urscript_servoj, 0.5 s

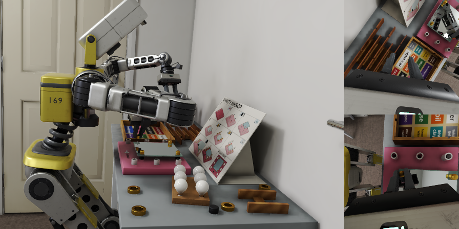R joints 84 27 -89 132 -94 64 0, 240 41 85, -13 46 -88, 96 26 0, 15. L joints 122 75 -107 102 -60 81 -41, 428 305 210, 18 -44 -88, -93 -37 0, 36. Torso joints 310. Base. Camera 95 -1303 430, 20 96 -18, 98 -19 8
servoj([1.4724, 0.4631, -1.5461, 2.3045, -1.6469, 1.1171, 0.0002]) # right
rq_move(220) # right
servoj([2.1368, 1.3164, -1.8715, 1.7839, -1.0548, 1.4077, -0.7118]) # left
rq_move(172) # left
set_torso([0.310])
set_base([0.000, 0.000, 0.0000])

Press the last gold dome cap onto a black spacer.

servoj([1.4656, 0.4632, -1.5537, 2.3038, -1.6594, 1.1136, 0.0002]) # right
rq_move(255) # right
set_base([0.000, 0.000, 0.0004])
